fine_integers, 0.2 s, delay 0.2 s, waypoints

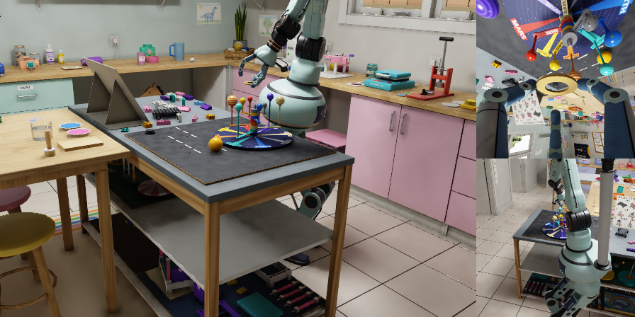R -128 -476 1012, -53 -23 -82, -3 -96 28, 67, tips 0 -41 147, 39 23 147, -33 19 146. Base. Camera 638 -2156 1331, -41 85 -34, 90 44 2
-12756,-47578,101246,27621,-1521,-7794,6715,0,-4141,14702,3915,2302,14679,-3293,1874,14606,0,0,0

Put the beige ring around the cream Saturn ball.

-7684,-45541,101375,27792,-2223,-7804,5196,0,-3824,14663,3601,1866,14668,-3262,1841,14635,70,-18,-2
